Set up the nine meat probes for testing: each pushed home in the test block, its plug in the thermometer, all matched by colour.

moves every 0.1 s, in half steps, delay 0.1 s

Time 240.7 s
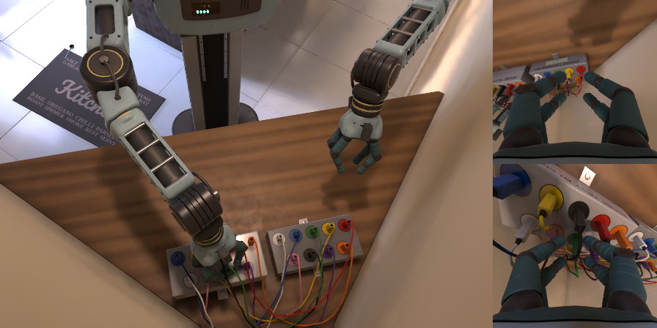C565 R500700281520595476576500565025t519479631i519520631m481523631r481478631e445645357 L569685334498588453600500496025t519521631i519480631m481479631r481521631e613635424

R490468511
R491468509m500499500
R493472510
R494482508
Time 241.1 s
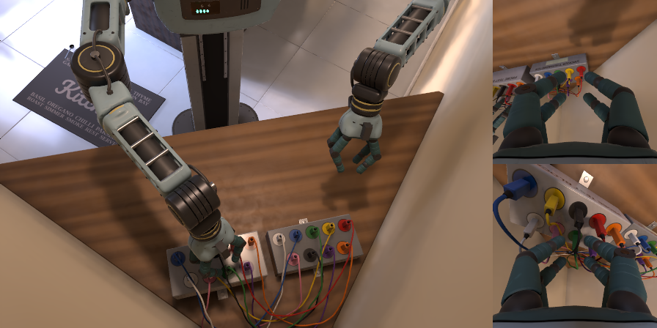C565 R499695282520595476576500565026t519479631i519521631m481522631r481478631e442642357 L569685334498588453600500496025t519521631i519480631m481479631r481521631e613635424

hold
hold
hold
R494484508
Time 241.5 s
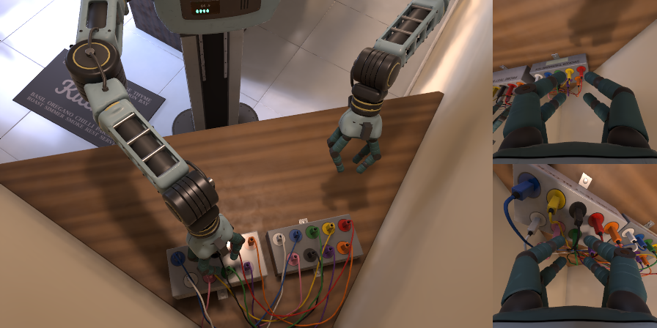C565 R498693283520595477576500565026t519479631i519521631m481521631r481479631e440641357 L569685334498588453600500496025t519521631i519480631m481479631r481521631e613635424

R490466515498502499500
R486450529494504495500
R482446545490508493500
R479458572483516489500
